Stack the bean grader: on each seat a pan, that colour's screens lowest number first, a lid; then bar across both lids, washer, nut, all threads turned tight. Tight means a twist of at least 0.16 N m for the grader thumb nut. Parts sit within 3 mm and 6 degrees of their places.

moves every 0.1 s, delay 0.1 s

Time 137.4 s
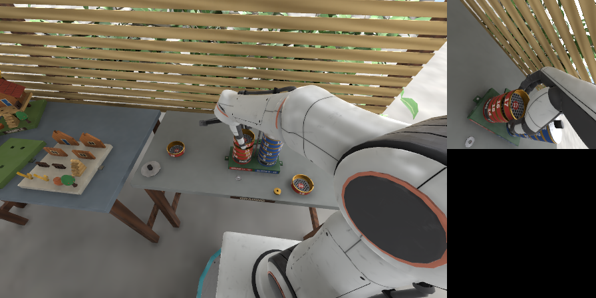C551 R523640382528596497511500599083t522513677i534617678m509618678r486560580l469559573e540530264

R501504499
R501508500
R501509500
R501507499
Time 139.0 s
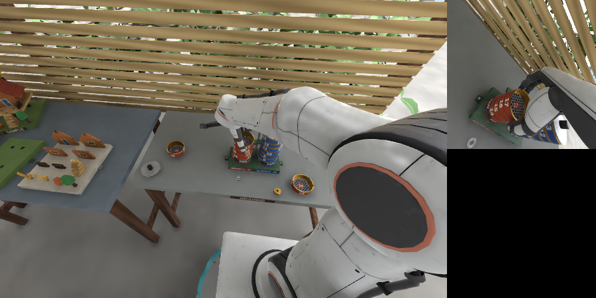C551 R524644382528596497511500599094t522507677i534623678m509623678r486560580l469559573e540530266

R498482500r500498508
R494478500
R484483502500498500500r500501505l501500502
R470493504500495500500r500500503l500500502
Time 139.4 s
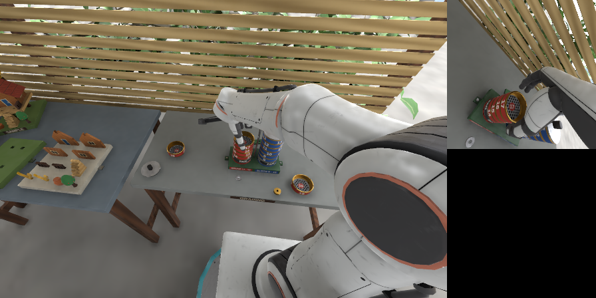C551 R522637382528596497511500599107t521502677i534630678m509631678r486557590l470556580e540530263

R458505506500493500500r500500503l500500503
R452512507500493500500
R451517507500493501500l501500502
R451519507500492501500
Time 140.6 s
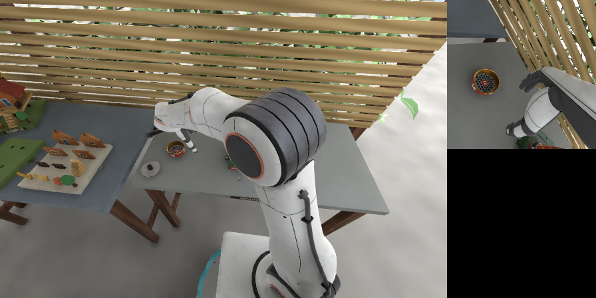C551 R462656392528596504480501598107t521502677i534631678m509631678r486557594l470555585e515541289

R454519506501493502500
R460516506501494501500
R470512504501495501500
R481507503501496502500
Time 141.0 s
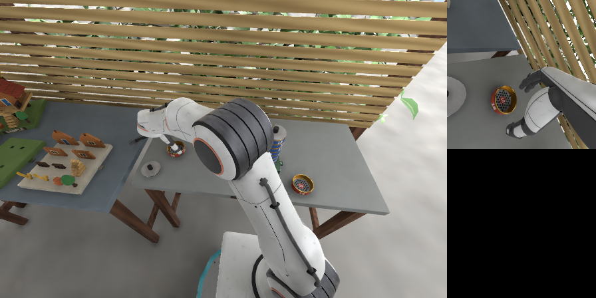C551 R442665395528596507471501596107t521502677i534631678m509631678r486557594l470555585e504550296

R490503502
R497500500
hold
hold
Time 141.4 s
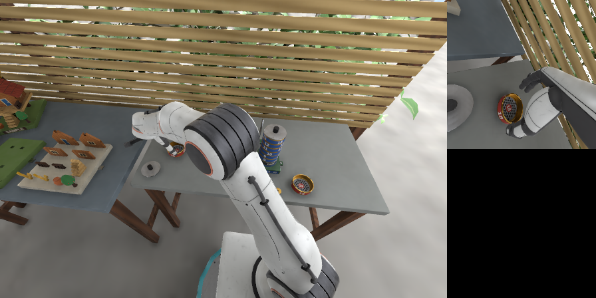C551 R437667396527596509468500595107t521502677i534631678m509631678r486557594l470555585e501553297

hold
R503505500t500505500i500495500m500495500
R504513501
R504519500i500495500m500495500
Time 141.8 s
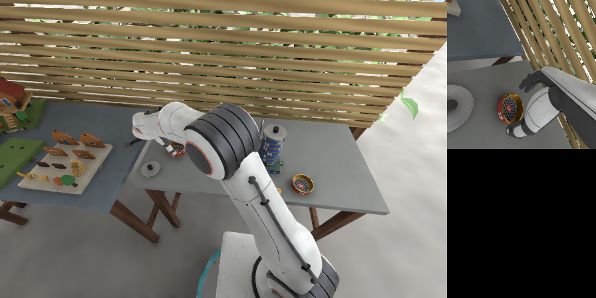C551 R437668396526596509467500595105t522503677i534630678m509630678r486557594l470555585e501553298

R503520500t500504500i500495500m500495500
R502515499t500504500i500495500m500495500
R501510499t500504500i500495500m500495500
Rt500504500i500495500m500495500
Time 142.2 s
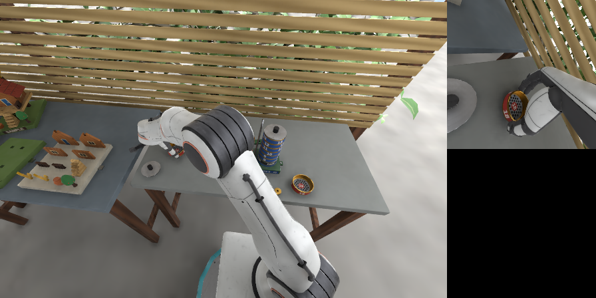C551 R438676396526596509468500595092t522509677i534622678m509623678r486557594l470555585e499556300

Rt500504500i500495500m500495500
R501498499t500499500i500495500m499500500
Rt500501500i500499500m500499500
Rt500512500i500496500m500495499r500500498l501500498
Rt501524499i499491500m500489499r500500496l501500496
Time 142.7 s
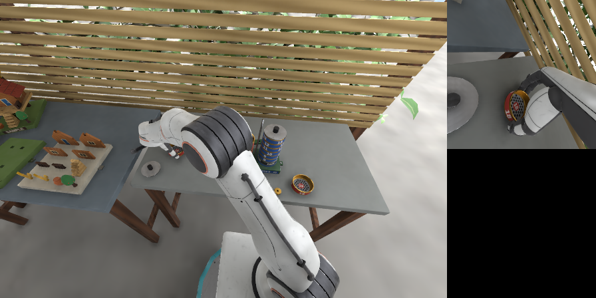C551 R438677396526596509468500595088t522509677i534617678m508620678r486557594l470555585e499556300

Rt501530497i499487499m500486497r500500496
R500493499r500500496l501501496
R502485499t501529497i499485499m500484497r500500496l501501496
R509473498500501500500r500500496
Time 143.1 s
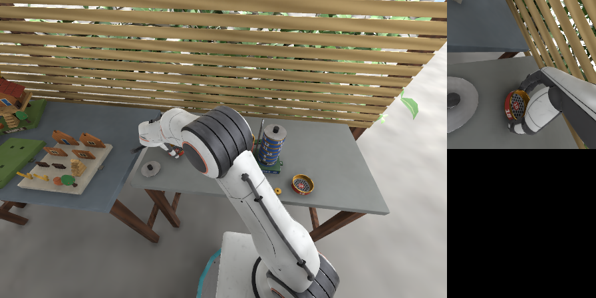C551 R438677396526596509468500595083t522513677i534617678m509619678r486557589l470556581e499556300

R519466496500503500500r500501496l500501497
R529464495500505500500r499501496l500501497
R537467493499505500500
R542469492499506500500r499501496l500501497
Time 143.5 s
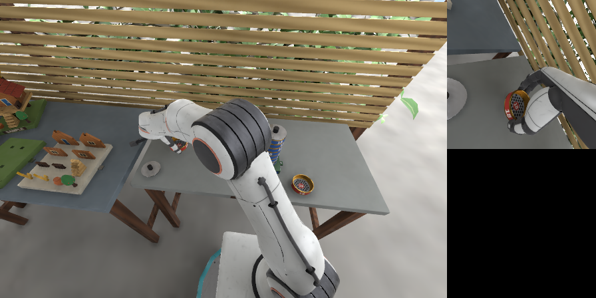C551 R445664395526596509471499596083t522513677i534617678m509618678r486558584l470557576e506549295

R545471492500507499500
R545472493500507499500
R545473493499507499500r500502499l500501499
R545474492499507499500
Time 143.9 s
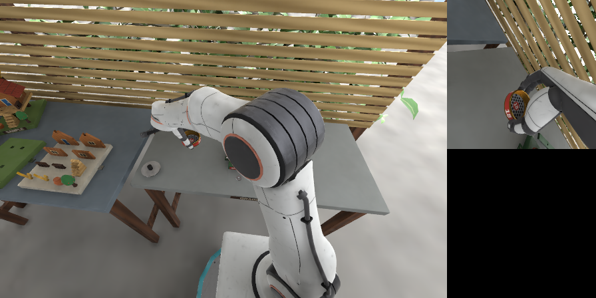C551 R463651392526596506480499598083t522513677i534617678m509618678r486558581l469558573e518539287

R545475492499507499500
R546475492499507499500r500502499
R546475492499507499500
R545476492499507499500
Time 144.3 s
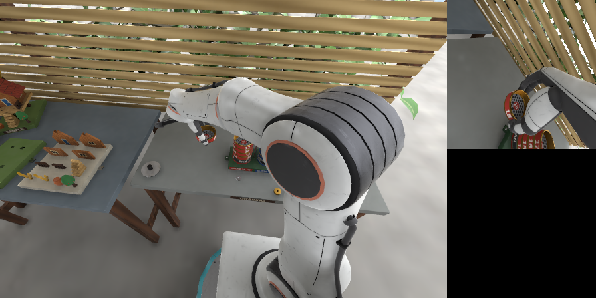C551 R483640389526596503490500600083t522513677i534617678m509618678r486560580l469559573e528534277

R546476492500507499500
R547478492500507499500
R549482491499508499500
R548488492499508499500
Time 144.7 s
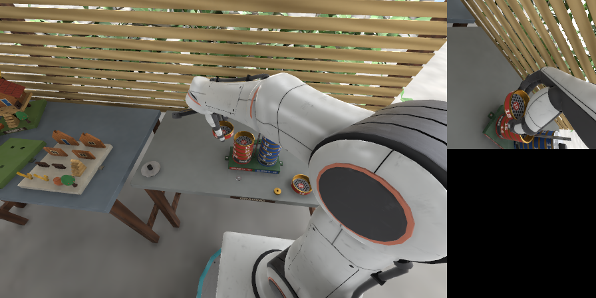C551 R502631386526596501500499600083t522513677i534617678m509618678r486561580l469559572e537530267

R546494493500507498500
R536504494500505498500
R524512496500503499500
R512514498499502499500
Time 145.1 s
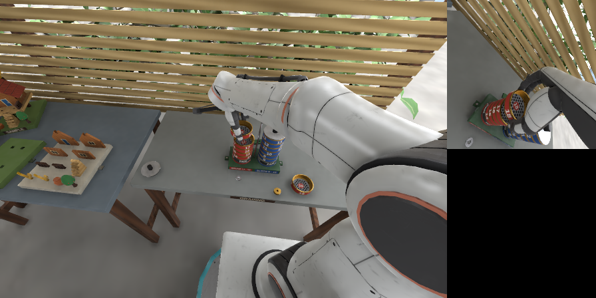C551 R520628383527596498510500600083t522513677i534617678m509618678r486561580l469559572e541530260

R504511499
R501506499
hold
hold
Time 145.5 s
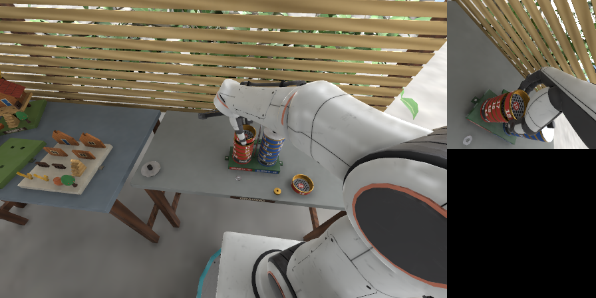C551 R523634382527596496512501599083t522513677i534617678m509618678r486561580l469559572e541530262

hold
R500504501
R499509501
R499510501
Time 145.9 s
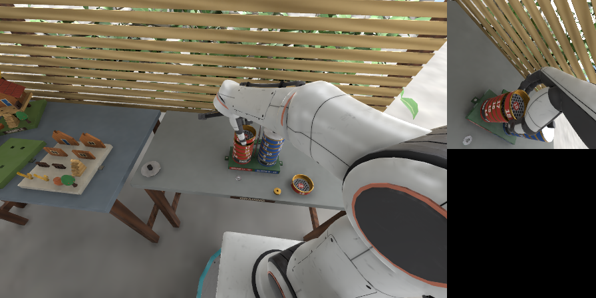C551 R523634382528596496512500599083t522513677i534617678m509618678r486561580l469559572e541530262

R500507500
hold
hold
Rt501522498i499489499m500489498
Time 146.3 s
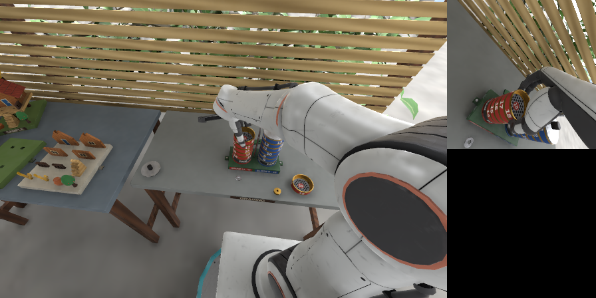C551 R523637383528596497512500599083t522513677i534616678m509618678r486561580l469559572e540530264

Rt500507500i499496500m500496500
Rt500499500i500501500m500501500
Rt500499500i500502500
Rt500499500i500502500m500502500
Rt500499500i500502500m500502500
Rt500495500i500507500m500506500r500499502l500499502
R501495499t500490500i500512500m500511500r500500505l500500504
